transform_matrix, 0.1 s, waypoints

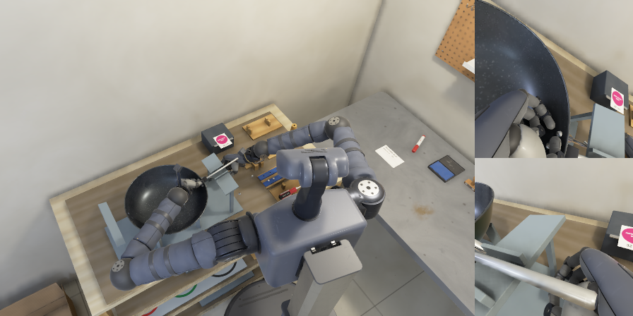R 527 90 103, -33 54 -77, 91 40 -11, 0, tips 18 40 106, 19 55 107, 7 45 63, -11 43 56, -22 42 51. L 486 210 177, 30 -83 -48, -68 -54 50, 4, tips 17 -33 107, 18 -61 108, 6 -44 74, -10 -40 66, -22 -39 60. Base. Camera -417 386 1478, 58 -22 -78, -33 -94 2
right matrix: -0.248 0.913 -0.325 0.527 0.741 0.395 0.543 0.090 0.624 -0.106 -0.774 0.103; gripper: 0.000; thumb: 0.018 0.040 0.106; index: 0.019 0.055 0.107; middle: 0.007 0.045 0.063; ring: -0.011 0.043 0.056; little: -0.022 0.042 0.051
left matrix: 0.673 -0.675 0.301 0.486 -0.170 -0.538 -0.826 0.210 0.720 0.505 -0.477 0.177; gripper: 0.004; thumb: 0.017 -0.033 0.107; index: 0.018 -0.061 0.108; middle: 0.006 -0.044 0.074; ring: -0.010 -0.040 0.066; little: -0.022 -0.039 0.060
base: 0.000 0.000 0.000

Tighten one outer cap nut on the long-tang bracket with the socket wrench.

right matrix: -0.255 0.915 -0.311 0.528 0.740 0.392 0.546 0.091 0.622 -0.091 -0.778 0.102; thumb: 0.023 0.064 0.089; index: 0.028 0.025 0.075; ring: -0.010 0.043 0.056; little: -0.021 0.041 0.051
left matrix: 0.800 -0.523 0.294 0.485 -0.065 -0.563 -0.824 0.210 0.596 0.640 -0.485 0.178; gripper: 0.003; thumb: 0.017 -0.034 0.106; index: 0.018 -0.060 0.108; little: -0.021 -0.039 0.060
base: 0.000 0.000 -0.001
